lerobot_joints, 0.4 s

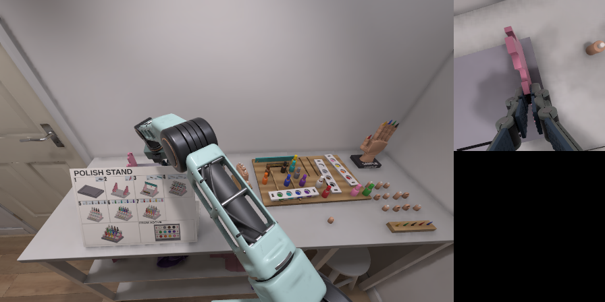R joints -37 61 1 56 -13 51 44, 634 394 84, 27 0 -96, 0 -100 0, 7. Torso joints 418. Base. Head -2 40. Camera 5 132 714, 76 -3 -65, -3 -100 0
{"j1.pos": -36.5, "j2.pos": 61.4, "j3.pos": 0.7, "j4.pos": 56.2, "j5.pos": -13.1, "j6.pos": 50.5, "j7.pos": 43.8, "grip.pos": 5, "t1.pos": 418.0, "forward.pos": 0.0, "left.pos": 0.0, "turn_left.pos": 0.0, "pan.pos": -2.0, "tilt.pos": 40.3}

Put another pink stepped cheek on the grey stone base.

{"j1.pos": -36.5, "j2.pos": 61.3, "j3.pos": 0.7, "j4.pos": 56.2, "j5.pos": -13.1, "j6.pos": 50.5, "j7.pos": 43.8, "grip.pos": 16, "t1.pos": 417.9, "forward.pos": 0.0, "left.pos": 0.0, "turn_left.pos": 0.0, "pan.pos": -2.0, "tilt.pos": 40.3}
